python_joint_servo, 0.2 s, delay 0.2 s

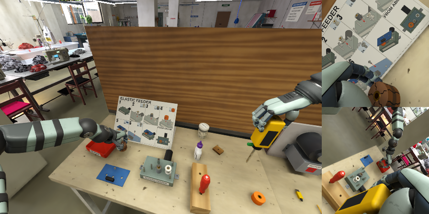R joints 158 33 13 78 -17 -84 -75, 472 -252 405, 0 0 -100, -4 100 0, 35, tips 13 10 104, 18 58 106, 3 59 105, -10 59 102. L joints 127 51 37 105 36 9 -47, 548 291 122, -1 0 -100, -100 9 1, 37, tips 12 -14 104, 20 -62 105, 6 -65 105, -8 -36 47. Torso joints 782. Base. Camera 142 15 673, 81 14 -56, 17 -99 0
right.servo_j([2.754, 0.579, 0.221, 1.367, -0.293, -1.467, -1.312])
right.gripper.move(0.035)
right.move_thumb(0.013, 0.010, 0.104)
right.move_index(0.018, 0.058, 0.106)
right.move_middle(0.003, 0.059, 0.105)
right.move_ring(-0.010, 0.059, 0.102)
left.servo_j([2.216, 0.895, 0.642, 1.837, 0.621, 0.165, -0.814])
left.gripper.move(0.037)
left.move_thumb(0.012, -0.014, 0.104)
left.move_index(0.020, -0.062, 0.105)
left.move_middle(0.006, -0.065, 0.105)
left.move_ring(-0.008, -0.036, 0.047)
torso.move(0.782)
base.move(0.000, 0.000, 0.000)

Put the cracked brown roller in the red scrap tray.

right.servo_j([2.755, 0.578, 0.222, 1.366, -0.293, -1.469, -1.311])
right.gripper.move(0.021)
right.move_thumb(0.015, 0.055, 0.087)
right.move_index(0.017, 0.034, 0.097)
right.move_middle(0.004, 0.043, 0.099)
right.move_ring(-0.010, 0.054, 0.101)
left.servo_j([2.177, 0.956, 0.564, 1.547, 0.505, -0.050, -1.042])
left.gripper.move(0.022)
left.move_thumb(0.014, -0.025, 0.103)
left.move_index(0.019, -0.056, 0.104)
left.move_middle(0.006, -0.060, 0.104)
